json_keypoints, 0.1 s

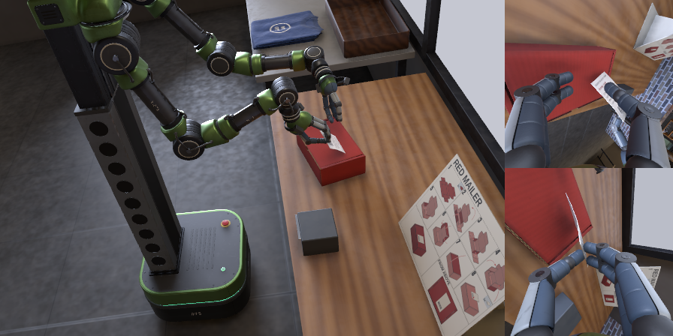R 636 -159 184, 74 0 -67, 67 -8 74, 0, tips 0 -14 144, 12 1 145, -12 2 145. L 686 -24 160, 16 -58 -80, 22 -77 60, 45, tips 0 32 145, 12 -31 146, -12 -31 147. Base. Camera 544 -1429 1235, -10 74 -67, 99 0 -15
{"right": {"points": [546.9, -158.8, 264.5, 628.9, -158.5, 176.3, 642.3, -160.1, 191.1], "thumb": [0.0, -14.1, 143.9], "index": [11.5, 0.6, 145.0], "middle": [-11.5, 2.4, 145.4]}, "left": {"points": [666.7, 45.0, 256.0, 693.7, -49.5, 179.8, 679.3, 0.7, 140.5], "thumb": [0.0, 31.7, 145.1], "index": [11.5, -30.7, 146.5], "middle": [-11.5, -30.6, 146.8]}, "base": [0.0, 0.0, 0.000]}

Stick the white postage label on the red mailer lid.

{"right": {"points": [539.5, -110.5, 254.6, 629.7, -128.3, 176.8, 641.4, -128.4, 193.0], "thumb": [0.0, -12.0, 143.7], "index": [11.5, -2.1, 143.8], "middle": [-11.5, 1.0, 145.1]}, "left": {"points": [666.8, 45.2, 255.9, 693.8, -49.5, 179.8, 679.4, 1.1, 140.2], "thumb": [0.0, 31.1, 144.9], "index": [11.5, -30.7, 146.2], "middle": [-11.5, -31.3, 147.2]}, "base": [-0.1, 0.0, 0.000]}
